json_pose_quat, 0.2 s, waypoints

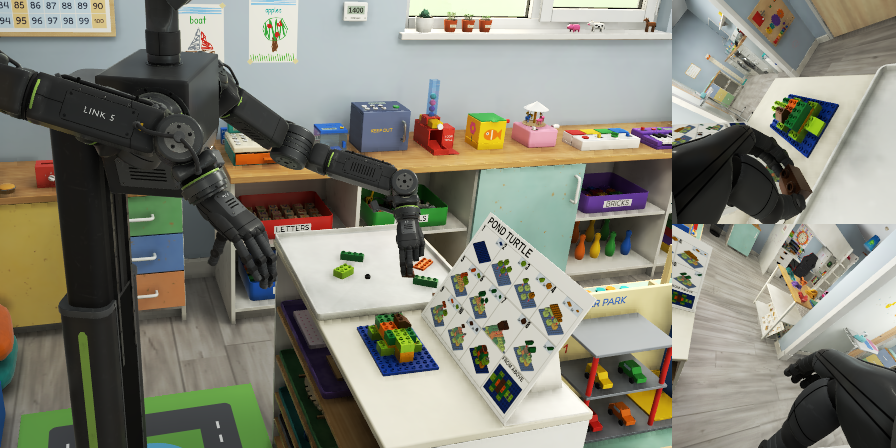R 278 -443 420, -1 0 -100, 92 -39 -1, 81, tips 13 -10 103, 18 89 104, 3 90 105, -11 90 102, -24 88 86. L 562 221 109, 13 0 -99, -5 100 0, 26, tips 13 -20 105, 20 -59 105, 5 -59 105, -8 -36 47, -18 -35 43. Base. Camera 443 -1385 910, -3 92 -40, 100 6 5
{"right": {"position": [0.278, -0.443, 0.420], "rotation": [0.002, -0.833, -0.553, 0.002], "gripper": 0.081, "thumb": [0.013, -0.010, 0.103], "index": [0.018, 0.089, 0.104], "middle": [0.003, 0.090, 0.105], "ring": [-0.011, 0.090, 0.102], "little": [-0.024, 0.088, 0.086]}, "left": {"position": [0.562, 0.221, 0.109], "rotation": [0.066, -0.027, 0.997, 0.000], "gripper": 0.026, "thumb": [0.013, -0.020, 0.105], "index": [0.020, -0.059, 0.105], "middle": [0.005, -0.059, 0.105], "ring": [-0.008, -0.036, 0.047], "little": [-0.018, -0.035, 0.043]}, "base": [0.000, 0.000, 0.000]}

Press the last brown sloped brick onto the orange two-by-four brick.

{"right": {"position": [0.278, -0.442, 0.421]}, "left": {"position": [0.562, 0.222, 0.109], "rotation": [0.066, -0.027, 0.997, -0.001], "gripper": 0.010, "thumb": [0.014, -0.040, 0.098], "index": [0.019, -0.049, 0.103], "middle": [0.005, -0.049, 0.101], "ring": [-0.009, -0.035, 0.047], "little": [-0.017, -0.034, 0.043]}, "base": [0.003, 0.052, -0.210]}
